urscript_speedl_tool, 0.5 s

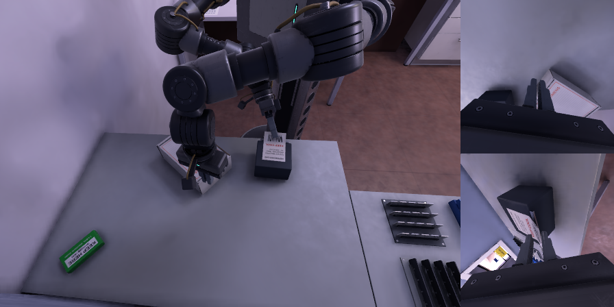R 127 608 498, 27 66 -70, 11 70 70, 17. L -86 524 282, 0 100 -1, -91 0 41, 5. Base. Camera 701, -4 82 57, 100 5 0

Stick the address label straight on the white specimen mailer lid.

speedl(in_tool([-0.001, -0.008, -0.006, 0.00, 0.00, 0.00]), a=5) # right
rq_move(227) # right
speedl(in_tool([0.000, 0.000, 0.000, 0.00, 0.00, 0.00]), a=5) # left
rq_move(237) # left
set_base([0.000, 0.000, 0.000])
